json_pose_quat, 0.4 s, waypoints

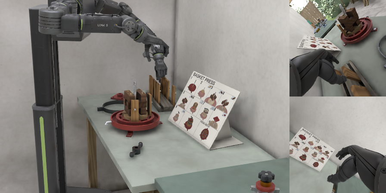R 492 -329 450, 20 19 -96, 89 38 26, 59, tips 12 4 105, 20 75 105, 6 75 106, -9 34 55, -18 33 50. L 454 319 169, 0 0 -100, -32 95 0, 27, tips 13 -12 105, 13 -67 106, 5 -36 62, -9 -34 56, -18 -33 50. Base. Camera 625 -2110 847, -10 95 -31, 99 11 1
{"right": {"position": [0.492, -0.329, 0.450], "rotation": [0.034, 0.539, 0.831, 0.134], "gripper": 0.059, "thumb": [0.012, 0.004, 0.105], "index": [0.020, 0.075, 0.105], "middle": [0.006, 0.075, 0.106], "ring": [-0.009, 0.034, 0.055], "little": [-0.018, 0.033, 0.050]}, "left": {"position": [0.454, 0.319, 0.169], "rotation": [0.001, 0.165, -0.986, -0.001], "gripper": 0.027, "thumb": [0.013, -0.012, 0.105], "index": [0.013, -0.067, 0.106], "middle": [0.005, -0.036, 0.062], "ring": [-0.009, -0.034, 0.056], "little": [-0.018, -0.033, 0.050]}, "base": [0.000, 0.000, 0.000]}

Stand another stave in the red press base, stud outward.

{"right": {"little": [-0.018, 0.033, 0.049]}, "left": {"position": [0.454, 0.319, 0.141], "rotation": [0.001, 0.169, -0.986, -0.001], "gripper": 0.030, "thumb": [0.013, -0.010, 0.105], "index": [0.013, -0.069, 0.106]}}
